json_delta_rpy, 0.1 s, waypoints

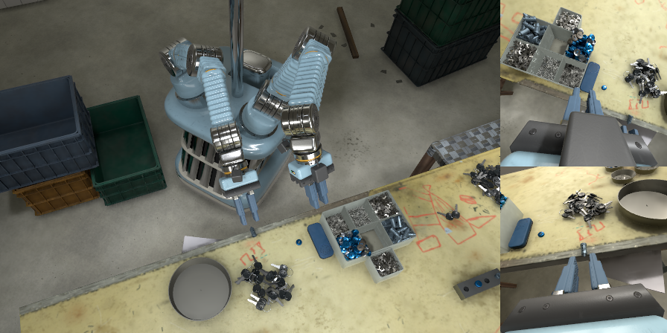R 536 392 18, 49 61 -62, 78 -62 1, 24. L 443 535 111, 26 47 -84, 88 -48 0, 16. Camera 942 622 1028, -46 -26 -85, -51 86 1

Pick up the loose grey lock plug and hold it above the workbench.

{"right": {"position": {"x": 4.0, "y": 1.5, "z": -2.0}, "rotation": {"roll": -0.1, "pitch": 0.4, "yaw": 0.0}}, "left": {"position": {"x": 0.7, "y": -0.1, "z": -0.1}, "rotation": {"roll": 0.0, "pitch": 0.0, "yaw": 0.1}}}
